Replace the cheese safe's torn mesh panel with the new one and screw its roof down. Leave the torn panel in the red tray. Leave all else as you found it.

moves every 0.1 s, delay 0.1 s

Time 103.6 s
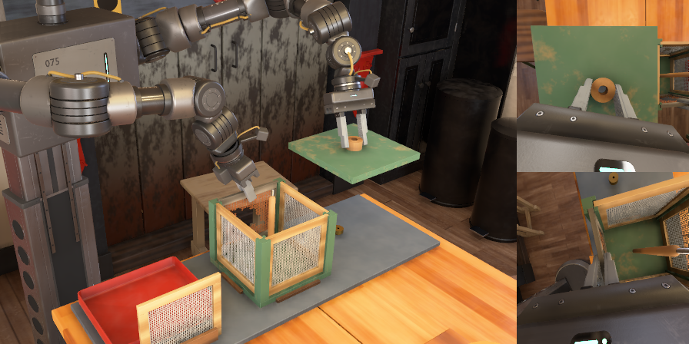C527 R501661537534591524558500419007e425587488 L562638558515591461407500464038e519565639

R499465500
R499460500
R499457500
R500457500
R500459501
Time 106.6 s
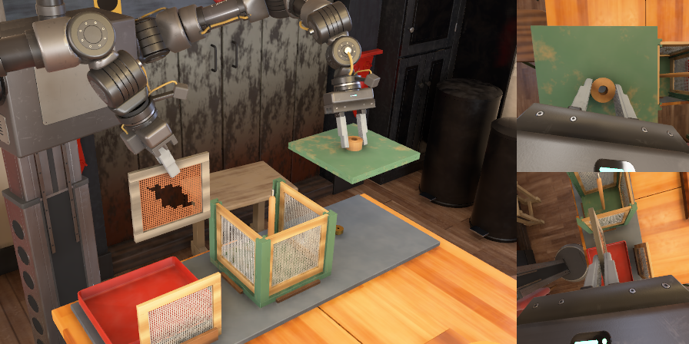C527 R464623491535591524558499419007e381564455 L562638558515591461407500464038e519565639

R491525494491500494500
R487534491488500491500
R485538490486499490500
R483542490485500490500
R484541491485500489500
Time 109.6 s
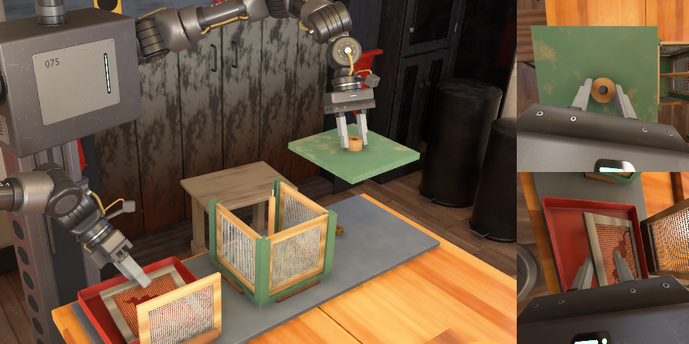C527 R446689489563576485549446432036e367618447 L562638558515591461407500464038e519565639

hold
hold
R500499500
hold
hold
R499497502
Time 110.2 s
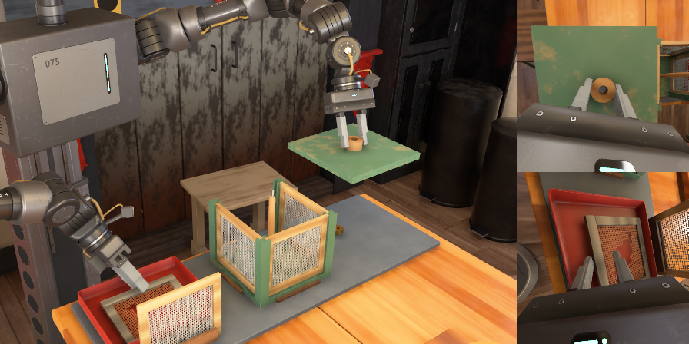C527 R445692490563576485549446432036e366620447 L562638558515591461407500464038e519565639

R497493504
R495485508
R494478509
R496469508501500500500
R498464503502500501504
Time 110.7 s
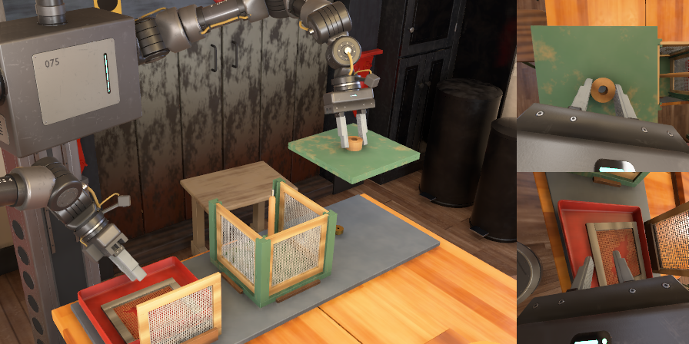C527 R443683493563576485549446432036e372611447 L562638558515591461407500464038e519565639

R503460494504500503500e508449498
R508459486507501506500
R514458478509501507500
R518456474511501507500
R520455472511500507500
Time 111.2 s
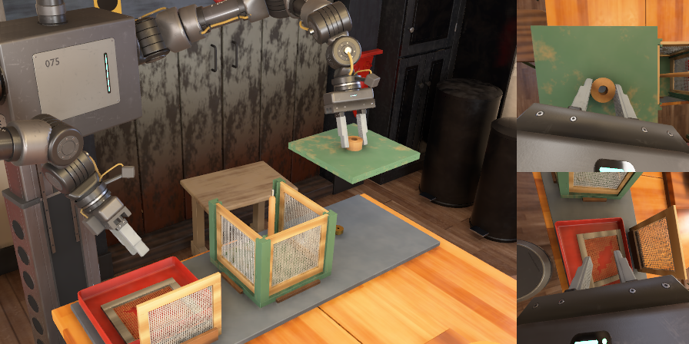C527 R448663486556582494552459426040e370589445 L562638558515591461407500464038e519565639

R520455472512500508500
R521459471511500508500
R523463468511501508500
R525470465511501507500e513482507
R527475462512500507500e522483510
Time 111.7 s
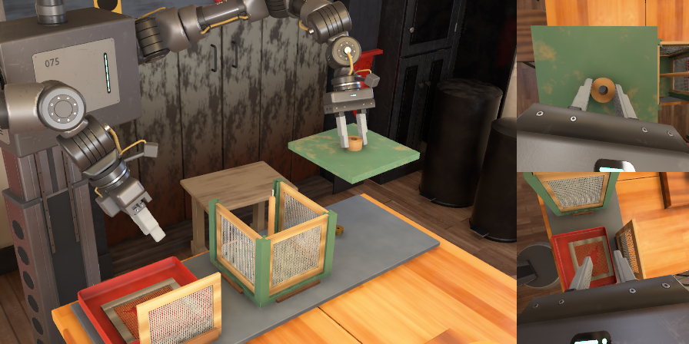C527 R460644471545589510556481419040e370578447 L562638558515591461407500464038e519565639

R528481460511500507500
R527484462510501507500
R521488471507501505500
R514491481505501503500
R506495491
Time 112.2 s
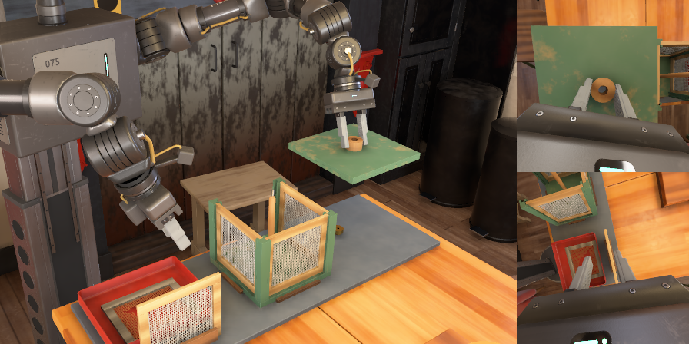C527 R472637456535590524557500418040e386572455 L562639558515591461407500464038e519565639

hold
R498500499
hold
hold
hold
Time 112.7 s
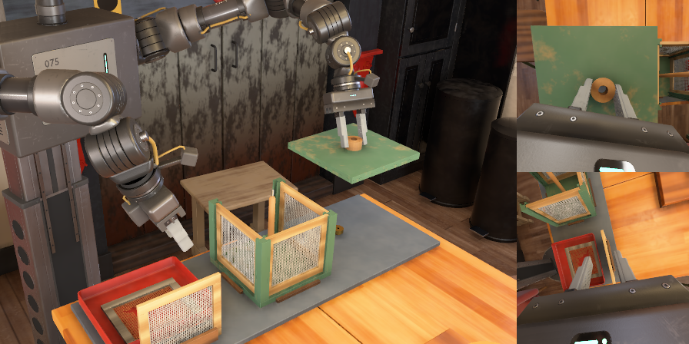C527 R472636454535590524556500417040e387572456 L562638558515591461407500464038e519565639

hold
hold
hold
R499507499500500500490
R500516499500499500500
R500532499
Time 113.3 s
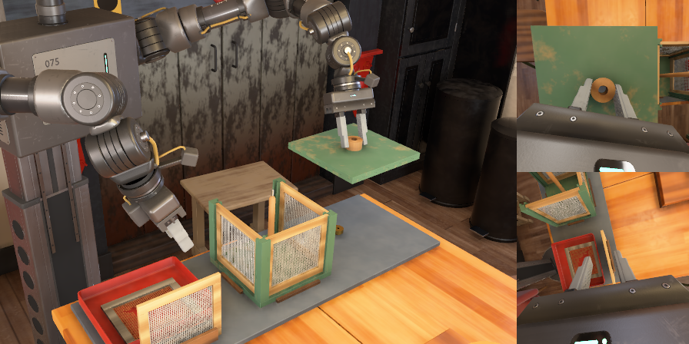C527 R472638454535590524556500417040e387573455 L562638558515591461407500464038e519565639

R500543498500499500500
R499549498500499500500
R499547498500498500500
R499539499
R500529500
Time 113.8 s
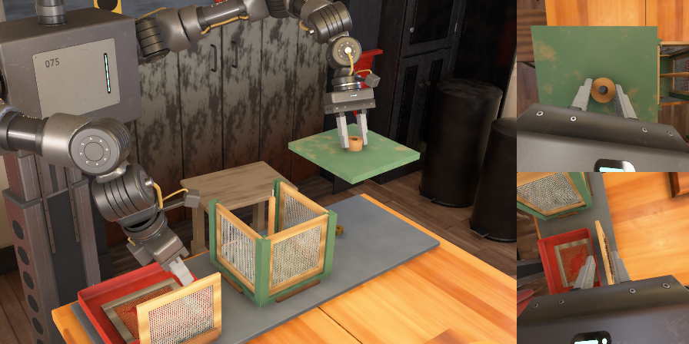C527 R472659453534591525559501419030e388586453 L562638558515591461407500464038e519565639

R500519500
R500512500
hold
R499501500
hold
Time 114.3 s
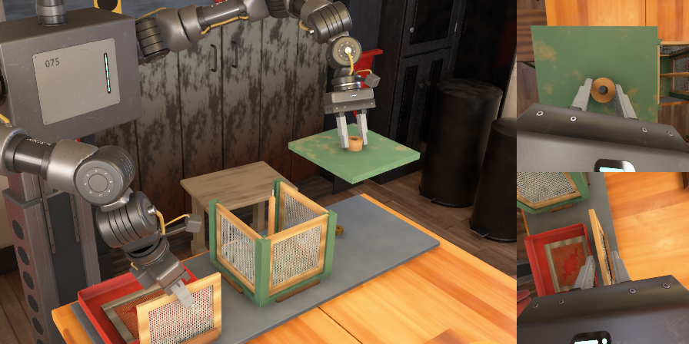C527 R472667453534591525559500419030e389590453 L562638558515591461407500464038e519565639

R499499500500500500470
hold
hold
hold
hold
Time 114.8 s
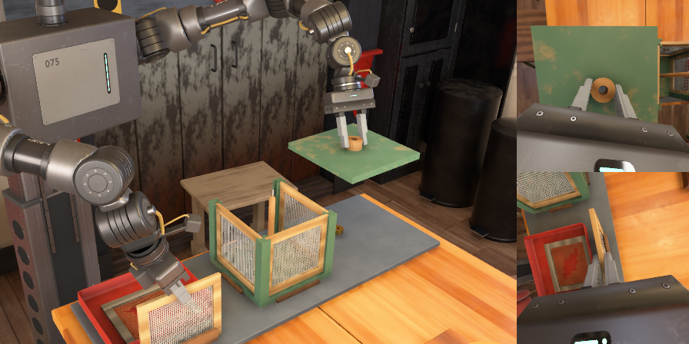C527 R472666453534591525559500419007e389590453 L562638558515591461407500464038e519565639

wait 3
R500495501
R500489501
R500478500
R499469501
R498461507
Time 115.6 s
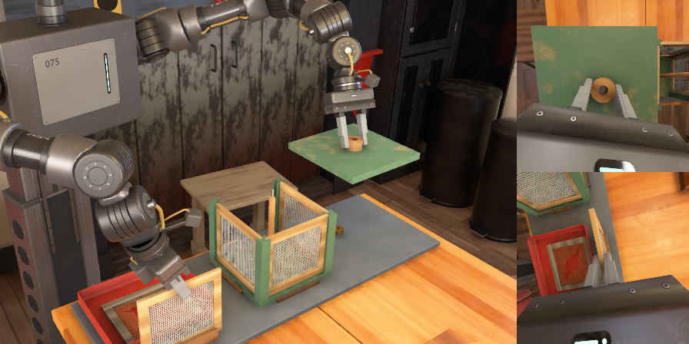C527 R472661453534591525559500419007e388585453 L562638558515591461407500464038e519565639

R497458515
R497456525
R496455532500500500500
R496453536
R495455537
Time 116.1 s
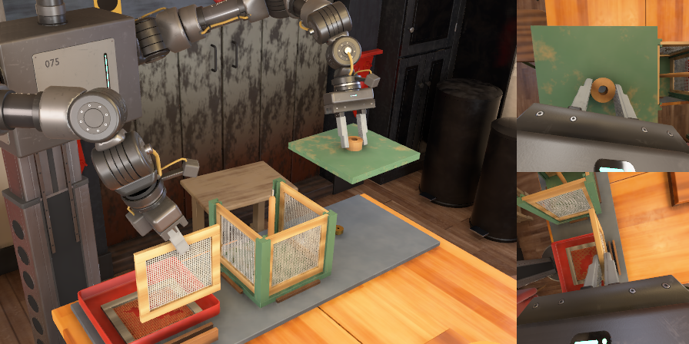C527 R471640464534591524558500419007e384573454 L562638558515591461407500464038e519565639

R497457538
R500460540500500500500
R505469542498500499500
R511478545497499499500
R518489549496499499500
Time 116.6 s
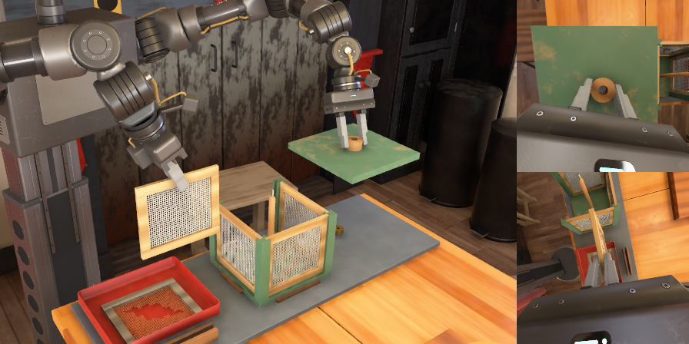C527 R470621483535591523558498419007e386563459 L562638558515591461407500464038e519565639

R523496551496499498500
R526500552495500497500
R526501551495500497500
R526500552494500497500
R525500553494499497500
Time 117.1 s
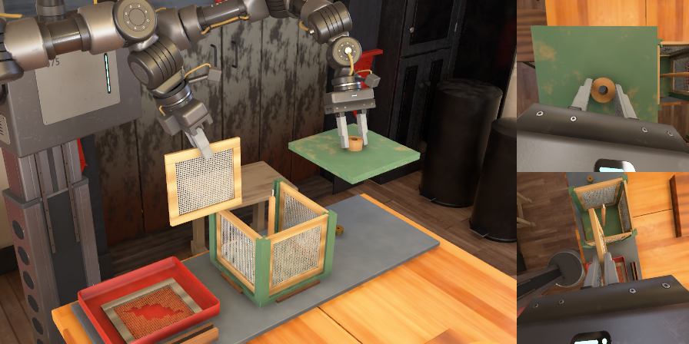C527 R482620508538591516559489420007e402559472 L562638558515591461407500464038e519565639

R525500553494499497500
R525500552495500497500
R525500550495500498500
R522500545495500498500
R517500535496500498500
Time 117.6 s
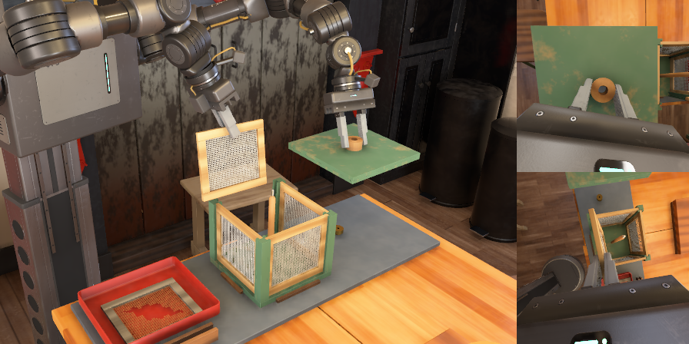C527 R494620534541591508559480422007e418556494 L562638558515591461407500464038e519565639

R511499523497500498500
R505499511
hold
hold
hold
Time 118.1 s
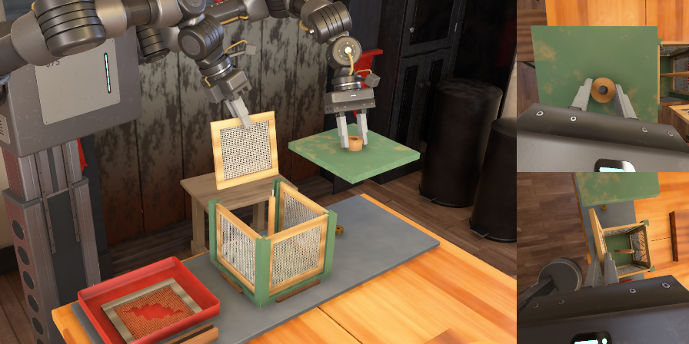C527 R498620543543590504558476423007e421556501 L562638558515591461407500464038e519565639

hold
hold
hold
R499502500
R499505500
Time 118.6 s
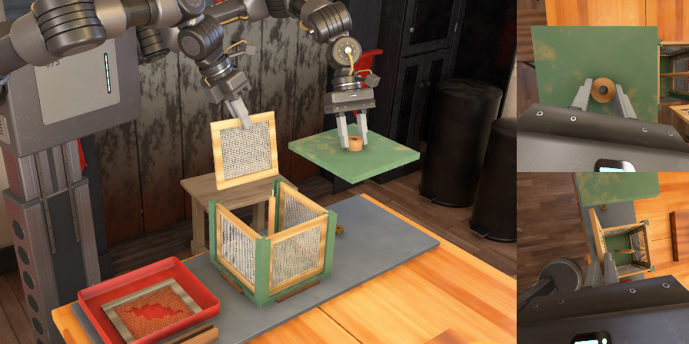C527 R498620543543590504558476423007e421556500 L562638558515591461407500464038e519565639

R499508500
R499509500
R498509501
R498508501
R499506502500499500500
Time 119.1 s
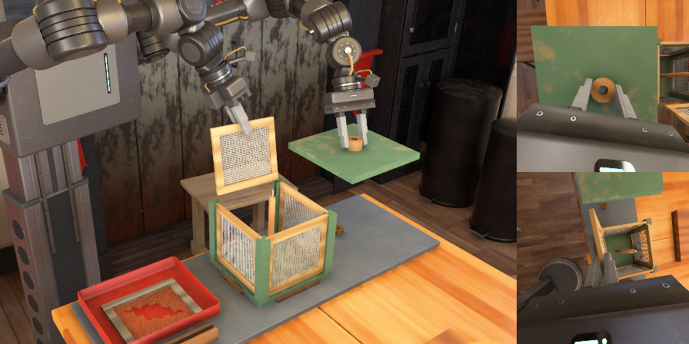C527 R498624543543590504558476422007e422558499 L562638558515591461407500464038e519565639

R499504503500498500500
R498503504500498500500
R498503504500498499500
R498503503502499499500
R497502502503500500500
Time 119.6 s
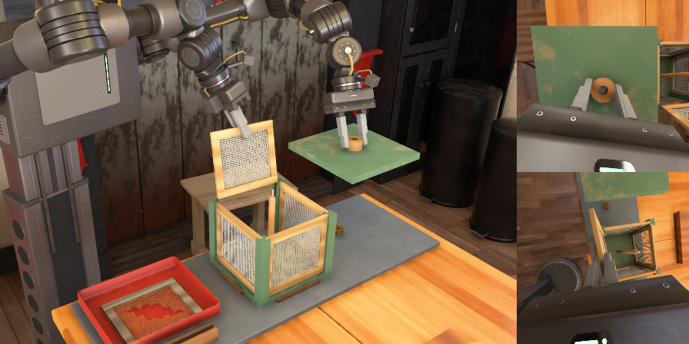C527 R497626544544590505560474424007e423560499 L562638558515591461407500464038e519565639

R497501500504501500500e497501493
R497502499505502501500
R500502495508501503500
R503503491510501505500
R506503487512500507500
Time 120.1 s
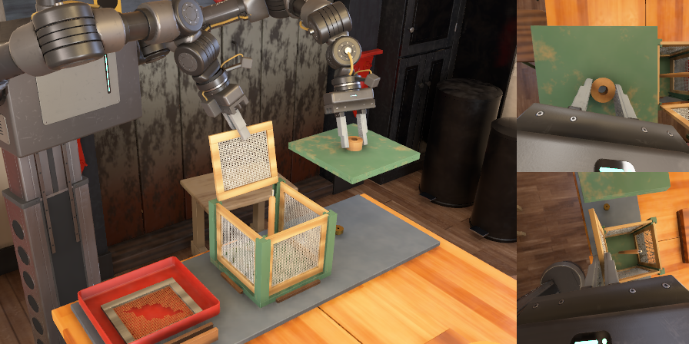C527 R498627543544589511558482420007e421562494 L562638558515591461407500464038e519565639

R507502486512500508500
R505501488509500506500
R503500493506500504500
hold
hold
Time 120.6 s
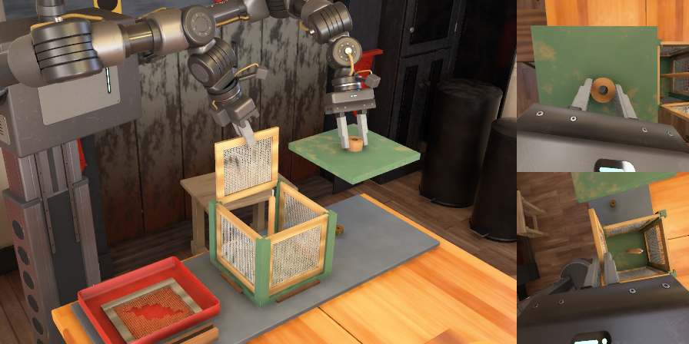C527 R501628537534591525559500419007e422566492 L562638558515591461407500464038e519565639

hold
hold
R499504500
R499510500
R499520499
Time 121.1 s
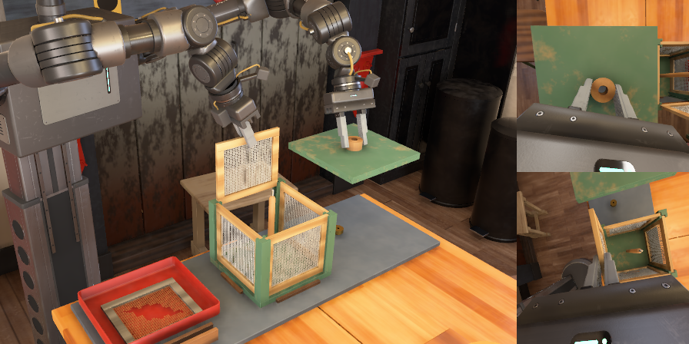C527 R501629537534591525558500419007e422567491 L562638558515591461407500464038e519565639

R499528499
R499534499
R499536500
R499536500
R499536500
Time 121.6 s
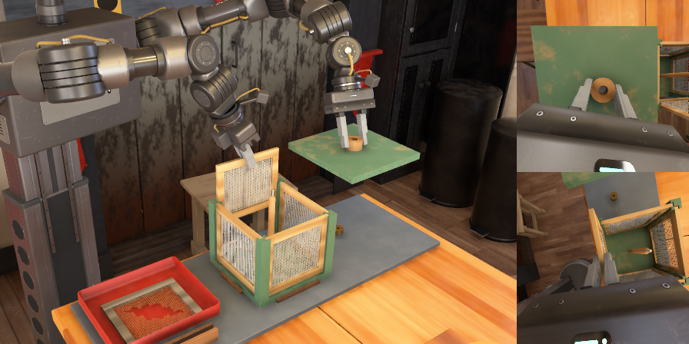C527 R501645537534590525558500419007e424577489 L562638558515591461407500464038e519565639

R499536500
R499534500
R499527500
R499519500
R499512500
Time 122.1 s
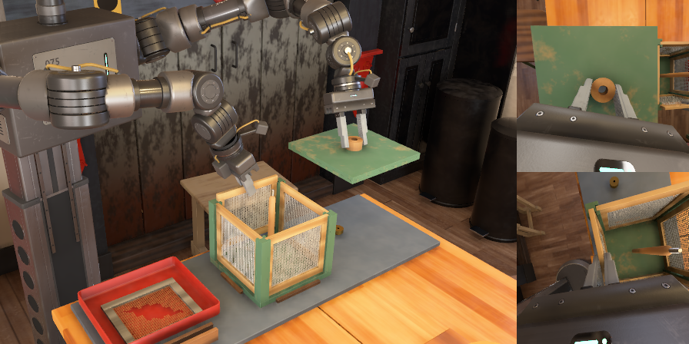C527 R501661537534591525558500419007e425587488 L562638558515591461407500464038e519565639

R499507500
hold
hold
R499501500500500500513
hold
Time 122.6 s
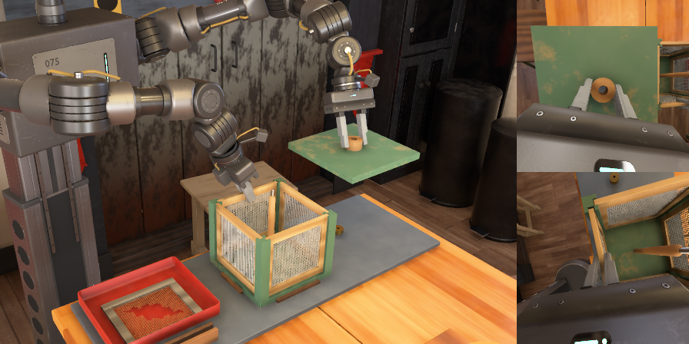C527 R501663537534591525558500419007e425588488 L562638558515591461407500464038e519565639

hold
hold
R500497500500500500520
R499492500
R499483500
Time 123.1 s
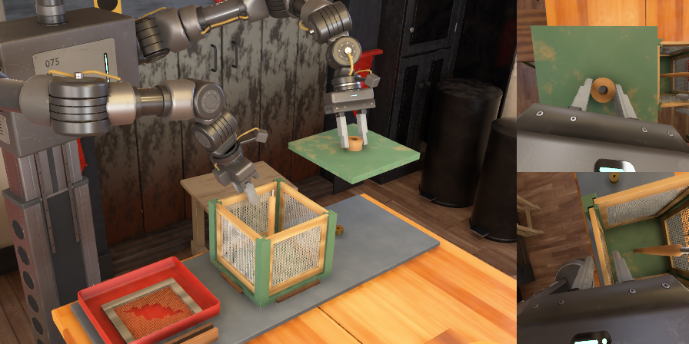C527 R501662537534591525558500419040e425588488 L562638558515591461407500464038e519565639

R498474498
R495469494
R488470486 L497498499
R480474475 L493498495
R473477466 L485498488
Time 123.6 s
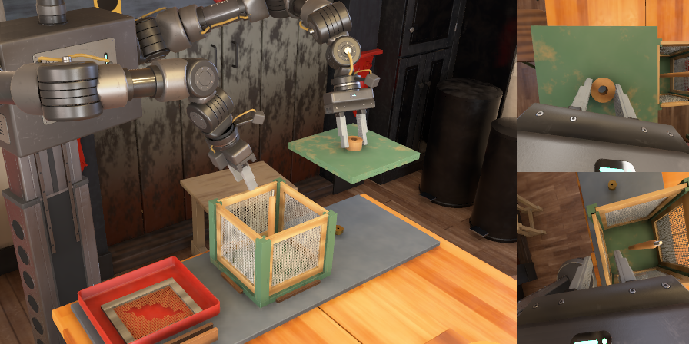C527 R497649532534591525558500419040e420579483 L561638558515591460407500464038e519565638

R468480460 L476498481
R466481458 L467498474
R467481459 L461498469500501500500
R467481459 L457498467
R467481459 L456498466e495492473
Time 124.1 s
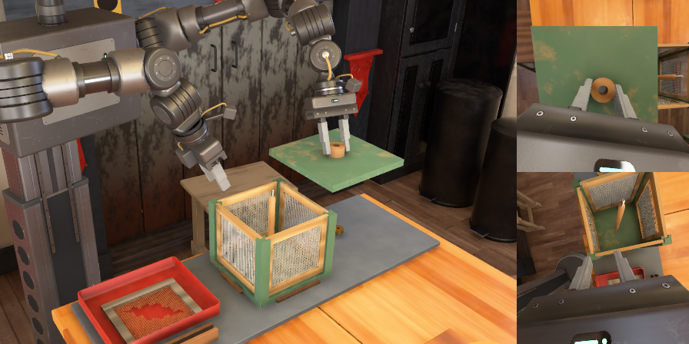C527 R481639511535590525558500419040e403574466 L546638545515591461407500464038e518564631

R467482459 L457498466e493491470
R469482461 L456497465e492492468
R471483464 L456498466e491494466
R477486472 L456498466e489493465
R485491482 L457498466e487494463
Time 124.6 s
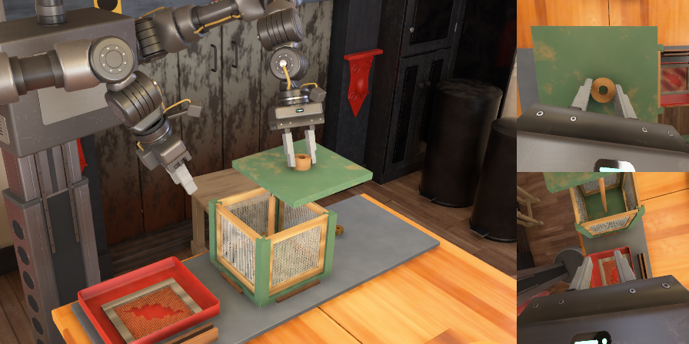C527 R467631493535590525558500419040e385570455 L525637527515591461407500464038e515560614

R492496491 L462500470e488496467
L473505479e491500475
L484509489
L494509496
L499506500
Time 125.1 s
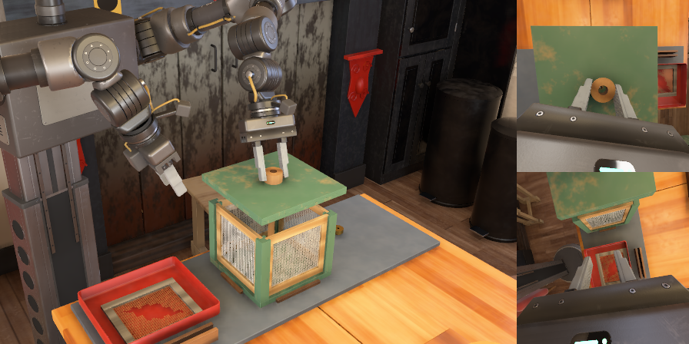C527 R465630490534591525558500419040e383569454 L513640517515591461407500464038e511560603

hold
hold
hold
L499503500
L500508500
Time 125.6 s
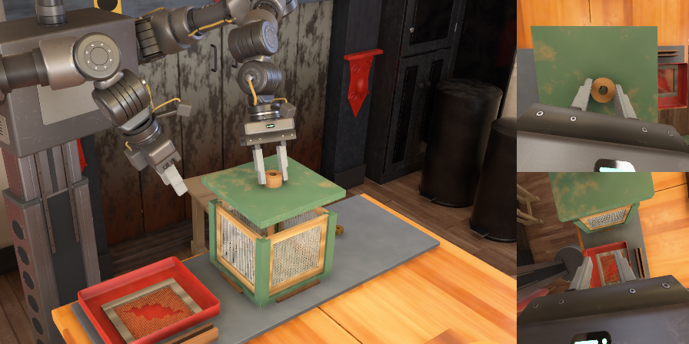C527 R465630490534591525558500419040e383569455 L513641517515591461406500465038e511561603

L500514501
L500517501
L500519501
L500518500
L499514500
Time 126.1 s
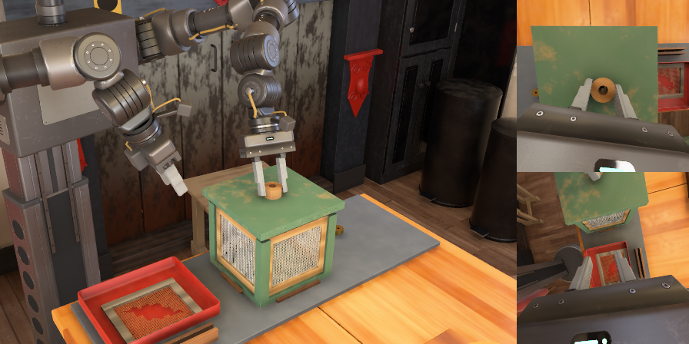C527 R466630490534591525558500419040e383569455 L513650517515591461406500465038e513566601

L499511500
L499507501
L500504500
L500501500
hold
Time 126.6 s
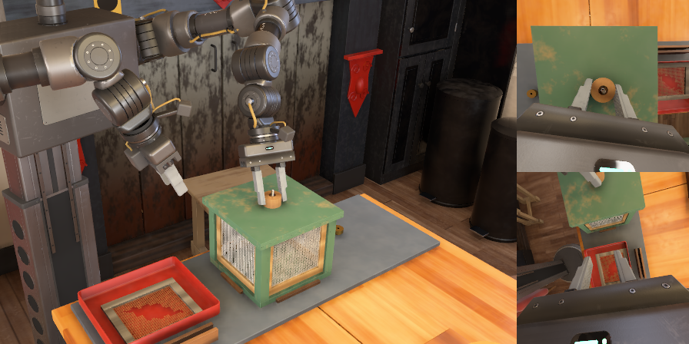C527 R466630490534591525558500419040e383569455 L513654517515591460406500465038e514569601

hold
L499500501500500500517
hold
hold
hold
L500500500
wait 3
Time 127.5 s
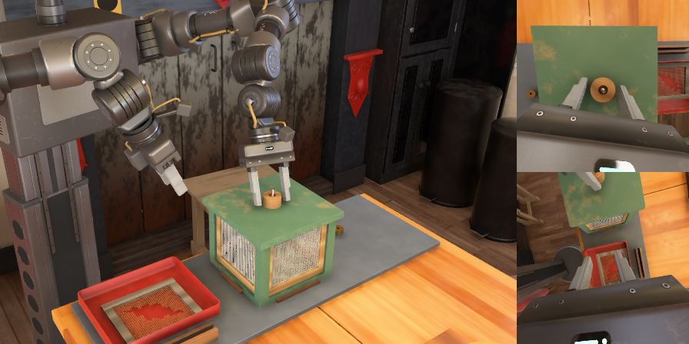C527 R465630490534591525558500419040e383569455 L513654517515591460406500465055e514569601

L500494500500500500505
L500488500
L501478501500499500500
L503473503500497500500
L509476507501493502500e497484508
L516484512502489503500e499488509
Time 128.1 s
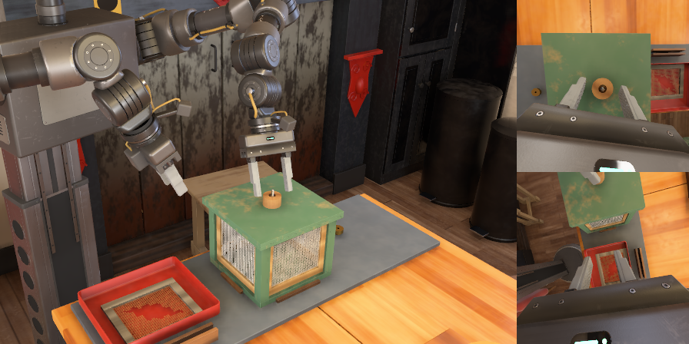C527 R465630490534591525558500419040e383569455 L514645518516591461407500462060e513563603

L522493517502485504500e501494509
L526498520502482505500
L528501521502481506500
L528501521502481505500
L526501521503481505500
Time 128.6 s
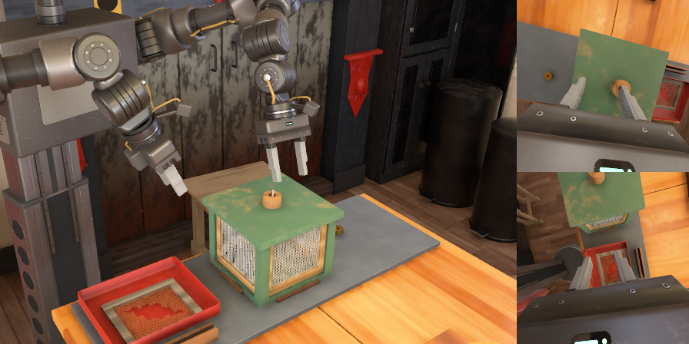C527 R466630490534591525558500419040e383569455 L525643527518593468422494438060e514563609

L526500521503480505500
L525502520503480505500
L525506520502481505500
L523511519502481505500
L521516518502481505500
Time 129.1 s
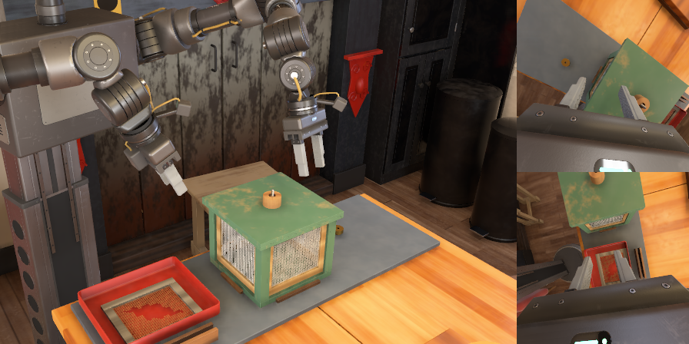C527 R465630490534591525558500419040e383569455 L538644537518596478447491416060e516565612

L518520516503481505500
L517523516503480506500
L516524515503480506500
L517525516502481505500
L517525516502481505500e503515496
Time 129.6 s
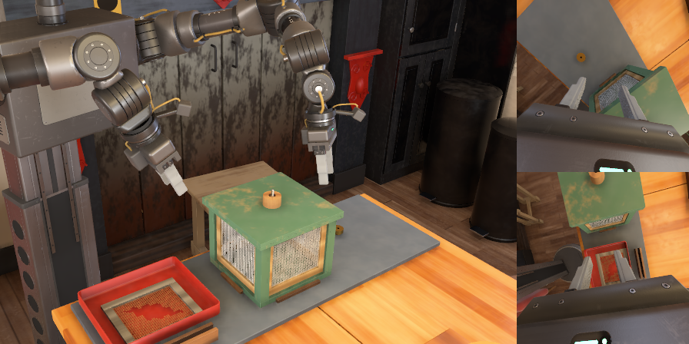C527 R465630490534591525558500419040e383569455 L546655545514598488479491403060e518573610

L516524516502481505500
L516524515503480505500
L514525514503481505500
L512527512503480505500
L509528510502481505500
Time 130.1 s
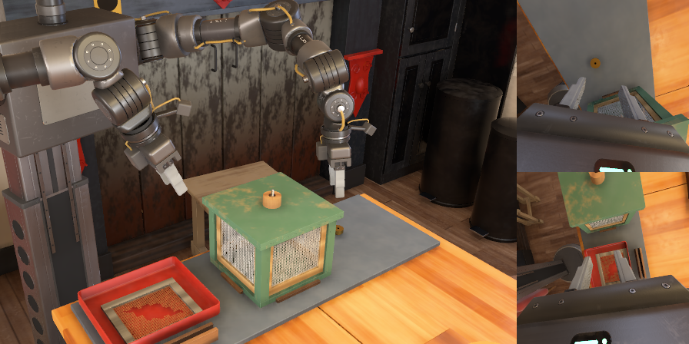C527 R465630490534591525558500419040e383569455 L554667553508600496513495401060e519582607

L506529507502481505500
L503528505502483504500
L501522502502487503500
L500514501501491502500
L500507500
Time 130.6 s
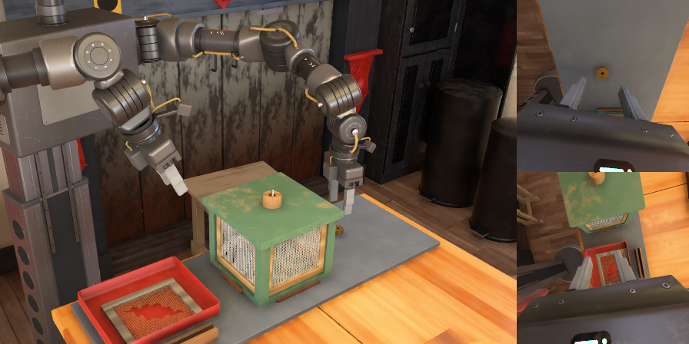C527 R466630490534591525558500419040e383569455 L556680556501600500540500408060e518592601

hold
hold
hold
hold
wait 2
L500503500500500500490
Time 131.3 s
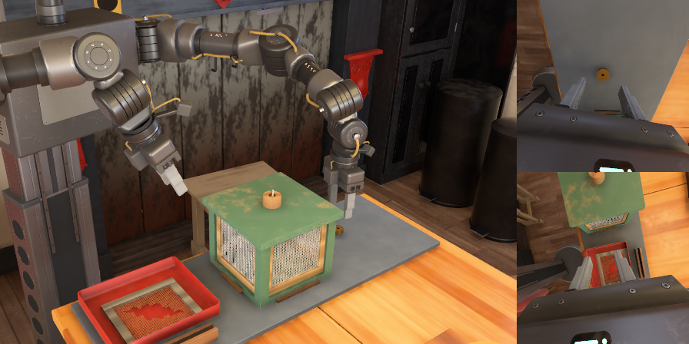C527 R465630490534591525558500419040e383569455 L556681556500600500542500409060e518593601

L500508500
L500517500
L500524500
L500527500
L500525500
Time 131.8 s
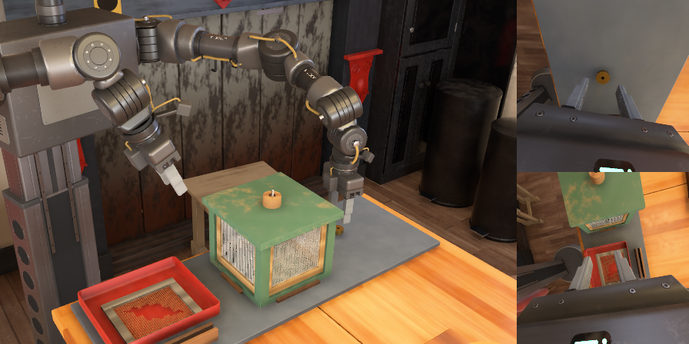C527 R465630490534591525558500419040e383569455 L556689556500600500542500409050e518599599

L500520499
L500515500
L500510500
L500507500
hold
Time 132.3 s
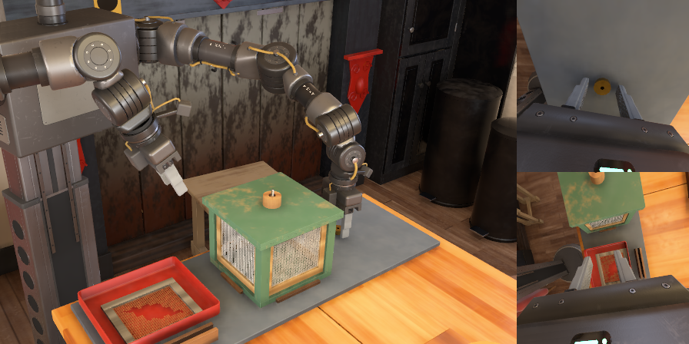C527 R465630490534591525558500419040e383569455 L557697556500600500542500409050e517604597

hold
hold
L499500500500500500460
L499500501500500500460
L500500501500500500460
L500499500500500500460
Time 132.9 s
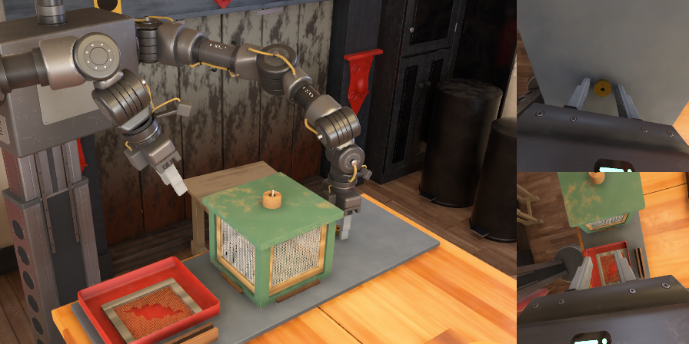C527 R465630490534591525558500419040e383569455 L556698556500600500542500409032e517604597

L500499500500500500468
hold
L500500500
hold
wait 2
L500493500
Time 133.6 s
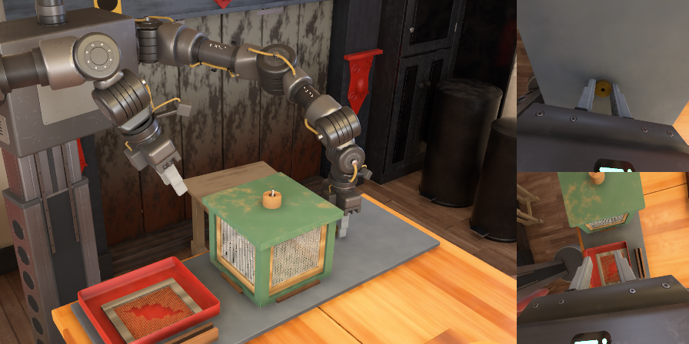C527 R465630490534591525558500419040e383569455 L556698556500600500542500409027e517604597

L500484500500499500500
L499469500500494500500
L498459499500488501500
L497451498500483501500
L494449496500480500500e500466504
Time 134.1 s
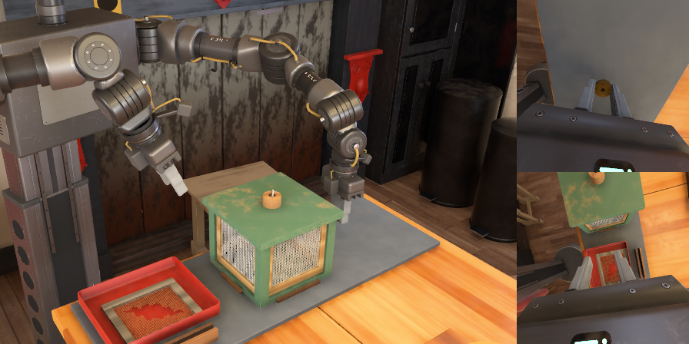C527 R465630490534591525558500419040e383569455 L556683555500600500554500416027e518595600

L490449493500479500500e498460503
L486451489500479500500e494459497
L481455486500479501500e491462494
L478455482500479500500e488461490
L475456480500479500500e486464489
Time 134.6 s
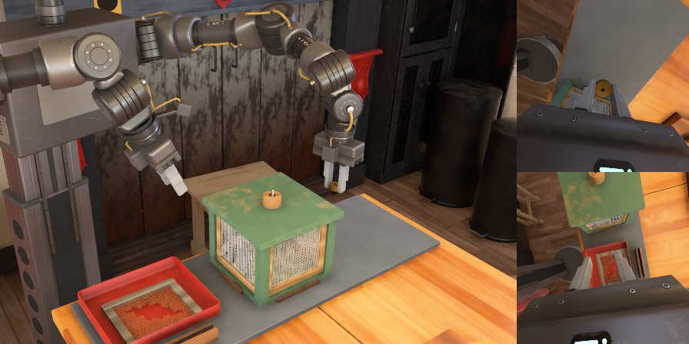C527 R465630490534591525558500419040e383569455 L549659549500600500581500441027e515576600

L475457480500479500500e485468488
L473460479500479501500e482469486
L472463478500479501500e480470484
L469470476500480501500e480476482
L466477473500479500500e481482481
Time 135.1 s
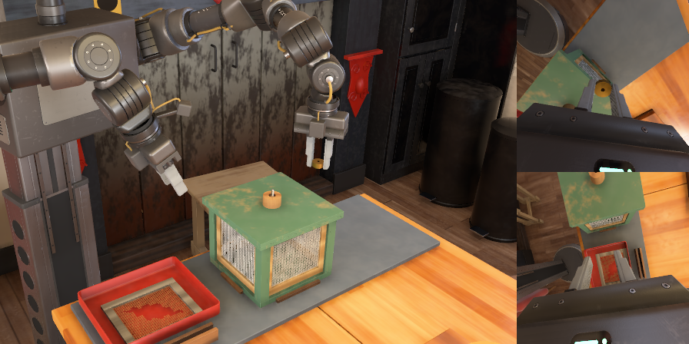C527 R465630490534591525558500419040e383569455 L536640538500600500596500473027e507561593

L463486470500479500500e481488478
L461491467500479500500e479490476
L460494467500480500500e478493475
L463494469500481500500e478496476
L471495477500486501500e482497482
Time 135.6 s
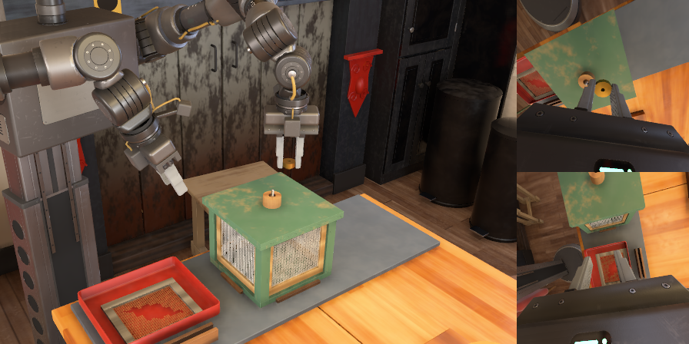C527 R465630490534591525558500419040e383569455 L518635522501600500600499508027e497556581

L481496485500490501500e486496488
L491498494
hold
L500500500499500500500
L501500500
